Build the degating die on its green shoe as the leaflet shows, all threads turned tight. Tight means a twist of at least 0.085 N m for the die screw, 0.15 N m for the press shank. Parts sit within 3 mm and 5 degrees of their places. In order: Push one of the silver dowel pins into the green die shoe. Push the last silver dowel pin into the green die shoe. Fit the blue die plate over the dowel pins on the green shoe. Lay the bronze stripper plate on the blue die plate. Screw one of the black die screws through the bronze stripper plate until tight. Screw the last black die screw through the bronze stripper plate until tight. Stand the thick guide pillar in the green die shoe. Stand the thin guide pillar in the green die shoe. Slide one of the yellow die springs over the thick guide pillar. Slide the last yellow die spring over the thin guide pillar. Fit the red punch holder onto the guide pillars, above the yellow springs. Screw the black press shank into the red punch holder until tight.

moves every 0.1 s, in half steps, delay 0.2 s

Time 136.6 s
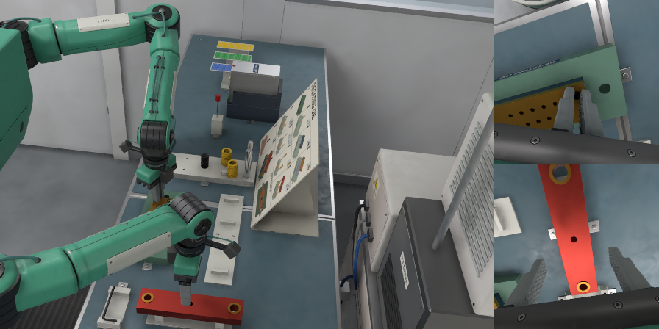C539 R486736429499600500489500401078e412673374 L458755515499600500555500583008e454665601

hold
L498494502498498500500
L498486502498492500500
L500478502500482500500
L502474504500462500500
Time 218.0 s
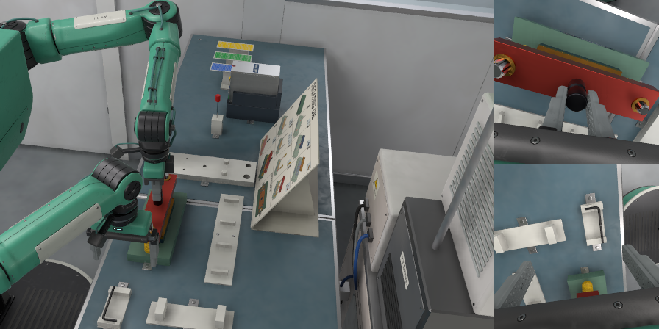C539 R452717430500600500401500511110e392667360 L460736499500600499520501598024e456658589

L498500502502620500500
L498500502502602500500e502510496
L498500502502582500500
L498500502502550500500
L498500502502520500500
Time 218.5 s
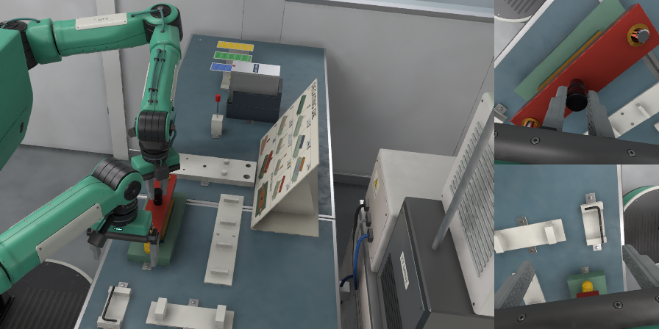C539 R452717430499600500401500511110e392667360 L460737499500600499590501544024e456660590

hold
hold
L498500502502498500510
L498500502502498500509
hold
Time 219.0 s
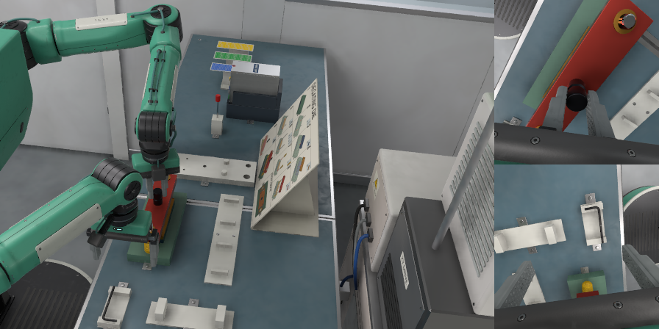C539 R452717430499600500401500511110e392667360 L460737499500600500595501530034e456660590

L498498502
L498498502500482500500
L498498502498438498500e500496498
L498498502498400498500
L498498502500384498500e500492496
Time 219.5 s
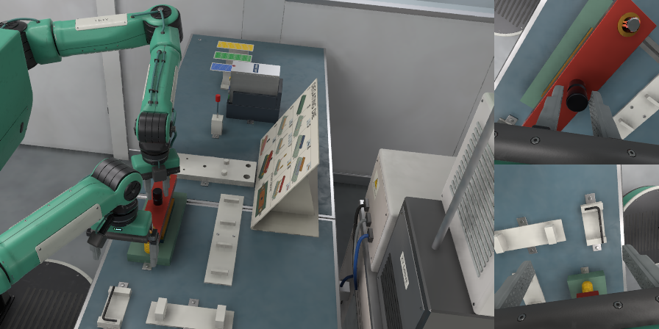C539 R452717430499600500401500511110e392667360 L460737499499600500591500541033e456660589

L498498502500382500500e498486494
L498498502498382498500
L498498502498380498500
L498496502500382498500e500492496
L498498502500382500500e498484494
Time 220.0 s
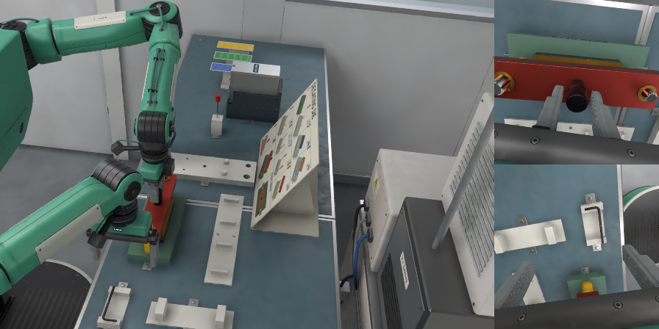C539 R452717430499600500401500511110e392667360 L460737499500600500509500600033e456657589

L498498502498380500500
L500498502498380498500
L500498504500382498500e500490494
L498498504500382500500
L498498502498382500500e498486494
